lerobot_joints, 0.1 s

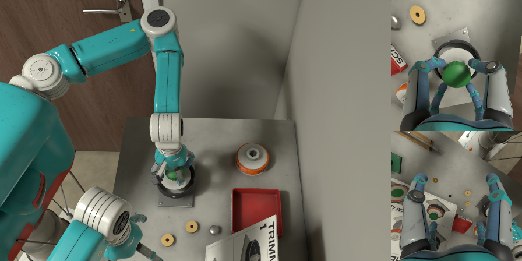R joints 105 33 -67 91 105 -98 -7, 418 -27 1030, 0 0 -100, 0 100 0, 126, tips 0 -73 123, 72 0 123, 0 72 123, -72 0 123. L joints 79 68 -73 121 -88 84 -65, 395 244 881, 0 0 -100, -71 -71 0, 60, tips 0 37 123, 36 0 123, 0 -37 123, -36 0 123. Torso joints 370. Camera 657 -174 1830, -22 49 -84, 93 36 -4
{"right_j1.pos": 104.6, "right_j2.pos": 32.9, "right_j3.pos": -67.1, "right_j4.pos": 91.3, "right_j5.pos": 105.5, "right_j6.pos": -98.2, "right_j7.pos": -7.5, "right_grip.pos": 100, "right_thumb_x.pos": 0.0, "right_thumb_y.pos": -72.6, "right_thumb_z.pos": 123.2, "right_index_x.pos": 72.4, "right_index_y.pos": 0.0, "right_index_z.pos": 123.3, "right_middle_x.pos": 0.0, "right_middle_y.pos": 72.4, "right_middle_z.pos": 123.3, "right_ring_x.pos": -72.4, "right_ring_y.pos": 0.0, "right_ring_z.pos": 123.3, "left_j1.pos": 79.0, "left_j2.pos": 68.1, "left_j3.pos": -72.5, "left_j4.pos": 121.5, "left_j5.pos": -88.2, "left_j6.pos": 84.2, "left_j7.pos": -65.1, "left_grip.pos": 48, "left_thumb_x.pos": 0.0, "left_thumb_y.pos": 36.6, "left_thumb_z.pos": 123.4, "left_index_x.pos": 36.0, "left_index_y.pos": 0.0, "left_index_z.pos": 122.6, "left_middle_x.pos": 0.0, "left_middle_y.pos": -36.9, "left_middle_z.pos": 123.5, "left_ring_x.pos": -36.3, "left_ring_y.pos": 0.0, "left_ring_z.pos": 122.6, "t1.pos": 369.9}

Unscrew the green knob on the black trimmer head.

{"right_j1.pos": 104.6, "right_j2.pos": 32.9, "right_j3.pos": -67.1, "right_j4.pos": 91.4, "right_j5.pos": 105.5, "right_j6.pos": -98.2, "right_j7.pos": -7.5, "right_grip.pos": 100, "right_thumb_x.pos": 0.0, "right_thumb_y.pos": -72.5, "right_thumb_z.pos": 123.2, "right_index_x.pos": 72.3, "right_index_y.pos": 0.0, "right_index_z.pos": 123.3, "right_middle_x.pos": 0.0, "right_middle_y.pos": 72.3, "right_middle_z.pos": 123.3, "right_ring_x.pos": -72.3, "right_ring_y.pos": 0.0, "right_ring_z.pos": 123.3, "left_j1.pos": 78.3, "left_j2.pos": 67.8, "left_j3.pos": -71.6, "left_j4.pos": 121.4, "left_j5.pos": -88.4, "left_j6.pos": 84.9, "left_j7.pos": -95.3, "left_grip.pos": 40, "left_thumb_x.pos": 0.0, "left_thumb_y.pos": 31.1, "left_thumb_z.pos": 123.5, "left_index_x.pos": 32.5, "left_index_y.pos": 0.0, "left_index_z.pos": 123.6, "left_middle_x.pos": 0.0, "left_middle_y.pos": -31.4, "left_middle_z.pos": 123.5, "left_ring_x.pos": -32.8, "left_ring_y.pos": 0.0, "left_ring_z.pos": 123.6, "t1.pos": 369.9}
